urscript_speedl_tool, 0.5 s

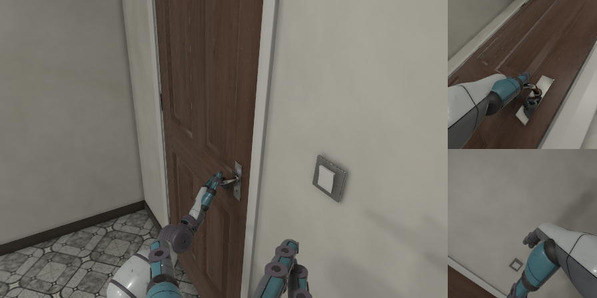R 7 281 261, 10 10 99, 99 -5 -9, 119, tips 21 -14 152, 30 130 154, 6 130 155. L 48 735 958, 94 9 33, 26 43 -87, 0, tips 83 -118 99, 33 -100 130, 7 -105 138. Camera 1685, 1 49 87, 100 -3 0

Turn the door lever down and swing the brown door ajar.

speedl(in_tool([0.000, 0.000, 0.000, 0.00, 0.00, 0.00]), a=5) # right
rq_move(0) # right
set_thumb([0.000, 0.000, 0.000]) # right
set_index([0.000, 0.000, 0.000]) # right
set_middle([0.000, 0.000, 0.000]) # right
speedl(in_tool([-0.007, 0.016, -0.123, -0.14, 0.07, 0.07]), a=5) # left
rq_move(255) # left
set_thumb([0.000, 0.000, 0.000]) # left
set_index([0.000, 0.000, 0.000]) # left
set_middle([0.000, 0.000, 0.000]) # left
